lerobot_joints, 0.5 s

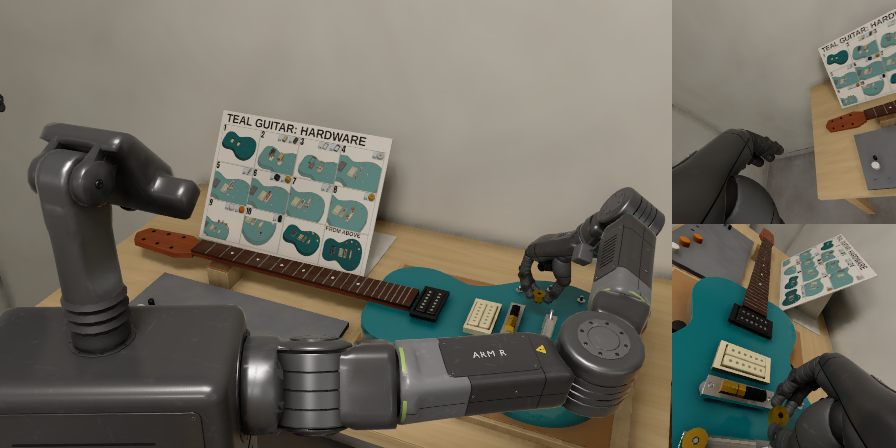R joints 61 87 -45 65 121 -83 -69, 415 -595 114, 4 3 -100, 70 72 5, 13, tips 15 33 124, 24 62 125, 6 60 125, -10 43 56, -22 42 51. L joints 137 51 -67 94 95 -116 46, 388 267 461, 1 -1 -100, -100 0 -1, 96, tips 15 12 123, 21 -106 124, 4 -106 125, -13 -107 122, -28 -104 102. Torso joints 228. Base. Camera -529 -263 817, 86 2 -51, 1 -100 -2
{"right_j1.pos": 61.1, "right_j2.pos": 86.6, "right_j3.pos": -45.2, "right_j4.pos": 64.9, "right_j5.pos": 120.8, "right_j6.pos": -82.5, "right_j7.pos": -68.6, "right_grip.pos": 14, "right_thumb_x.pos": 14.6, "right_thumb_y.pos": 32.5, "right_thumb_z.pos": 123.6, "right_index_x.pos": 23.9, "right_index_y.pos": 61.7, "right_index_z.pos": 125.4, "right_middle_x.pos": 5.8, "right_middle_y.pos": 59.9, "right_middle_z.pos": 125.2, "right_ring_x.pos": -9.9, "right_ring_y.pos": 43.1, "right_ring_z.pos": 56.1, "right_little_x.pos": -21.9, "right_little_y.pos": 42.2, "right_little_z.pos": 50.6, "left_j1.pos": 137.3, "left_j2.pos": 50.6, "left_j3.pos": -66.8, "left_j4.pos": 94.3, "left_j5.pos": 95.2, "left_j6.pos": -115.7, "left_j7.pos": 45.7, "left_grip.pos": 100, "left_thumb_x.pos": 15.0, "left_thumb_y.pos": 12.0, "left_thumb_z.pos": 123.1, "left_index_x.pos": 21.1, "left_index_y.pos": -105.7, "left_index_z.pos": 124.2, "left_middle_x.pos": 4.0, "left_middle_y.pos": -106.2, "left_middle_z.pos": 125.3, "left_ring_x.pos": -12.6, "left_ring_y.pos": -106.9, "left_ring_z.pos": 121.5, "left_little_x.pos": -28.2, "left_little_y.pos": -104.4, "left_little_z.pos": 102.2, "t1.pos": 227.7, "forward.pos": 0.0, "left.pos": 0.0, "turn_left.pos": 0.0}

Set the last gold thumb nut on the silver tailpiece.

{"right_j1.pos": 67.6, "right_j2.pos": 83.7, "right_j3.pos": -50.5, "right_j4.pos": 56.1, "right_j5.pos": 118.9, "right_j6.pos": -85.9, "right_j7.pos": -74.0, "right_grip.pos": 0, "right_thumb_x.pos": 16.6, "right_thumb_y.pos": 44.5, "right_thumb_z.pos": 120.6, "right_index_x.pos": 22.7, "right_index_y.pos": 54.5, "right_index_z.pos": 123.3, "right_middle_x.pos": 5.5, "right_middle_y.pos": 53.6, "right_middle_z.pos": 122.1, "right_ring_x.pos": -10.0, "right_ring_y.pos": 43.3, "right_ring_z.pos": 56.1, "right_little_x.pos": -21.6, "right_little_y.pos": 42.2, "right_little_z.pos": 50.5, "left_j1.pos": 137.2, "left_j2.pos": 50.7, "left_j3.pos": -66.8, "left_j4.pos": 94.3, "left_j5.pos": 95.2, "left_j6.pos": -115.7, "left_j7.pos": 45.7, "left_grip.pos": 100, "left_thumb_x.pos": 15.0, "left_thumb_y.pos": 12.0, "left_thumb_z.pos": 123.1, "left_index_x.pos": 21.1, "left_index_y.pos": -105.6, "left_index_z.pos": 124.2, "left_middle_x.pos": 4.0, "left_middle_y.pos": -106.2, "left_middle_z.pos": 125.3, "left_ring_x.pos": -12.6, "left_ring_y.pos": -106.9, "left_ring_z.pos": 121.5, "left_little_x.pos": -28.2, "left_little_y.pos": -104.4, "left_little_z.pos": 102.2, "t1.pos": 227.8, "forward.pos": 0.0, "left.pos": 0.0, "turn_left.pos": 0.0}
